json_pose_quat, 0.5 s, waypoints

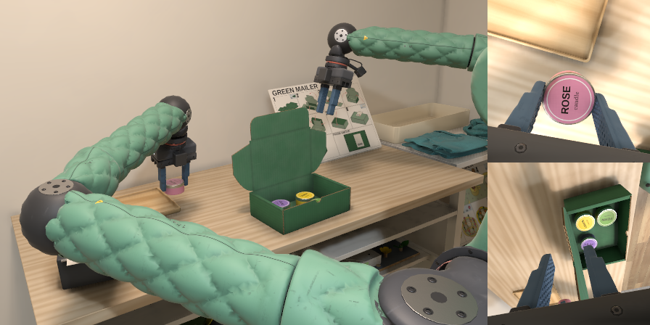R 849 -257 255, -4 34 -94, -100 -2 3, 35. L 937 199 110, 22 1 -98, 4 -100 0, 54. Base. Camera -189 614 566, 82 -46 -33, -51 -86 -5
{"right": {"position": [0.849, -0.257, 0.255], "rotation": [0.110, -0.702, 0.691, 0.133], "gripper": 0.035}, "left": {"position": [0.937, 0.199, 0.110], "rotation": [0.004, -0.994, -0.021, -0.110], "gripper": 0.054}, "base": [0.000, 0.000, 0.000]}

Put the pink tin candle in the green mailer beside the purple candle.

{"left": {"position": [0.769, 0.093, 0.125], "rotation": [0.002, -0.994, -0.020, -0.106], "gripper": 0.048}}
